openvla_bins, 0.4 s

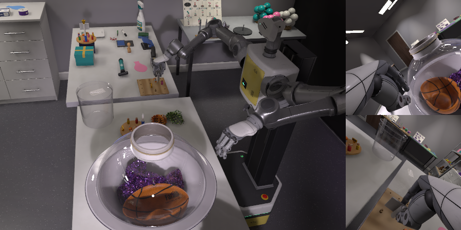R -101 -273 2078, -9 79 61, -98 5 -21, 6, tips 16 34 134, 17 64 135, 7 49 68, -11 46 60. L 185 138 1142, -40 84 37, 74 6 67, 8, tips 17 -38 134, 25 -62 136, 7 -63 135, -12 -64 131. Base. Camera 1204, 5 -78 -62

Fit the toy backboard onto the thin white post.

116 157 62 128 125 126 0 129 134 126 129 121 125 128 128 128 128 128 128 128 128 128 128 128 128 20 128 128 128 128 128 128 128 128 128 128 128 128 128 128 128
